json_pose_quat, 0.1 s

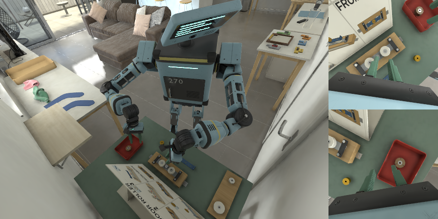R 465 -226 79, 31 6 -95, 28 -96 3, 45. L 540 0 97, 11 -42 -90, -96 -27 1, 26. Base. Camera 891 150 877, -65 -25 -72, -27 96 -9
{"right": {"position": [0.465, -0.226, 0.079], "rotation": [0.006, -0.977, -0.140, -0.161], "gripper": 0.045}, "left": {"position": [0.540, 0.000, 0.097], "rotation": [0.138, 0.778, -0.587, 0.175], "gripper": 0.026}, "base": [0.000, 0.000, 0.000]}

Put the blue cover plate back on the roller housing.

{"right": {"position": [0.447, -0.186, 0.083], "rotation": [0.004, -0.972, -0.206, -0.114]}, "left": {"position": [0.536, 0.025, 0.097], "rotation": [0.120, 0.824, -0.525, 0.178]}}
